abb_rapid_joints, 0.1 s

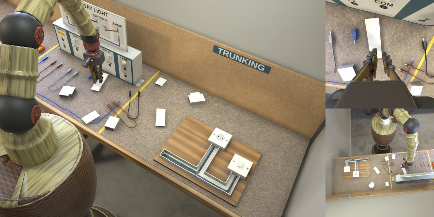R joints -28 41 29 84 0 25 9, 562 278 72, 1 0 -100, 32 -95 0, 15. Torso joints 416. Base. Camera -166 -656 1176, 53 37 -76, 60 -80 3
MoveAbsJ [-27.6,40.7,29.0,84.0,-0.2,25.2,8.9], vmax, fine, tool0;
g_MoveTo 15.1;
Set_torso [415.7];
Set_base [0.0,0.0,0.0];

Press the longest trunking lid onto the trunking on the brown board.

MoveAbsJ [-27.5,40.4,28.8,84.0,0.0,26.0,8.7], vmax, fine, tool0;
g_MoveTo 50.8;
Set_base [0.0,-0.1,0.0];
